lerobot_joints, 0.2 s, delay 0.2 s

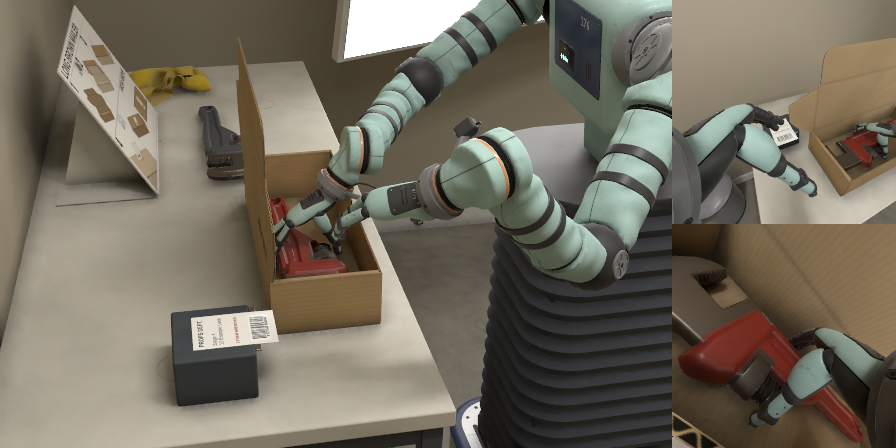R joints 61 7 -56 66 41 -87 91, 562 57 19, 0 0 -100, 100 1 0, 81, tips 13 -16 101, 18 95 101, 4 95 102. L joints 36 33 35 96 110 -132 63, 508 375 248, 0 -64 -77, -100 0 0, 81, tips 13 10 103, 18 -89 104, 3 -90 105. Torso joints 260. Base. Camera 737 1371 818, -15 -86 -49, -98 17 0
{"right_j1.pos": 61.2, "right_j2.pos": 6.6, "right_j3.pos": -56.4, "right_j4.pos": 65.9, "right_j5.pos": 41.1, "right_j6.pos": -87.3, "right_j7.pos": 91.2, "right_grip.pos": 100, "right_thumb_x.pos": 12.7, "right_thumb_y.pos": -15.8, "right_thumb_z.pos": 100.6, "right_index_x.pos": 18.1, "right_index_y.pos": 94.7, "right_index_z.pos": 101.4, "right_middle_x.pos": 3.9, "right_middle_y.pos": 94.9, "right_middle_z.pos": 102.4, "left_j1.pos": 36.3, "left_j2.pos": 33.1, "left_j3.pos": 34.9, "left_j4.pos": 95.5, "left_j5.pos": 109.8, "left_j6.pos": -132.0, "left_j7.pos": 63.3, "left_grip.pos": 100, "left_thumb_x.pos": 12.7, "left_thumb_y.pos": 10.3, "left_thumb_z.pos": 103.3, "left_index_x.pos": 17.8, "left_index_y.pos": -89.1, "left_index_z.pos": 104.3, "left_middle_x.pos": 3.4, "left_middle_y.pos": -89.5, "left_middle_z.pos": 105.2, "t1.pos": 260.5, "forward.pos": 0.0, "left.pos": 0.0, "turn_left.pos": 0.0}

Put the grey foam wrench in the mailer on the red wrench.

{"right_j1.pos": 61.7, "right_j2.pos": 7.1, "right_j3.pos": -54.5, "right_j4.pos": 68.9, "right_j5.pos": 43.0, "right_j6.pos": -91.4, "right_j7.pos": 91.7, "right_grip.pos": 100, "right_thumb_x.pos": 12.5, "right_thumb_y.pos": -16.6, "right_thumb_z.pos": 100.2, "right_index_x.pos": 18.1, "right_index_y.pos": 95.2, "right_index_z.pos": 100.9, "right_middle_x.pos": 3.9, "right_middle_y.pos": 94.8, "right_middle_z.pos": 102.5, "left_j1.pos": 36.2, "left_j2.pos": 33.1, "left_j3.pos": 34.9, "left_j4.pos": 95.6, "left_j5.pos": 109.9, "left_j6.pos": -132.0, "left_j7.pos": 63.3, "left_grip.pos": 100, "left_thumb_x.pos": 12.7, "left_thumb_y.pos": 10.3, "left_thumb_z.pos": 103.3, "left_index_x.pos": 17.8, "left_index_y.pos": -89.1, "left_index_z.pos": 104.3, "left_middle_x.pos": 3.4, "left_middle_y.pos": -89.5, "left_middle_z.pos": 105.2, "t1.pos": 260.5, "forward.pos": 0.1, "left.pos": 0.0, "turn_left.pos": 0.0}
